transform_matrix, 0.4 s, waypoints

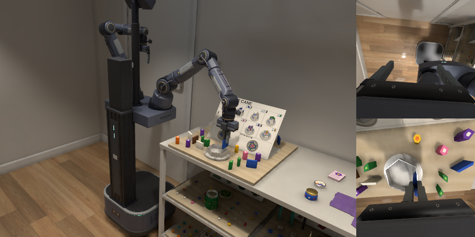R 7 -708 127, 0 0 -100, -1 -100 0, 9. L 269 266 400, 0 0 -100, 0 -100 0, 110. Base. Camera -1210 -1404 776, 71 61 -36, 66 -75 4
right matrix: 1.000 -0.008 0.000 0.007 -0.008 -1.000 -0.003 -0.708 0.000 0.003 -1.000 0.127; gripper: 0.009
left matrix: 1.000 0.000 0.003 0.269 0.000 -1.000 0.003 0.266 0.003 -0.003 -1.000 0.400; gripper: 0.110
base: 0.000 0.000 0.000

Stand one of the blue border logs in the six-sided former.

right matrix: 1.000 -0.008 0.000 0.008 -0.008 -1.000 -0.003 -0.706 0.000 0.003 -1.000 0.119; gripper: 0.006
left matrix: 1.000 0.000 0.002 0.269 0.000 -1.000 0.002 0.266 0.002 -0.002 -1.000 0.400
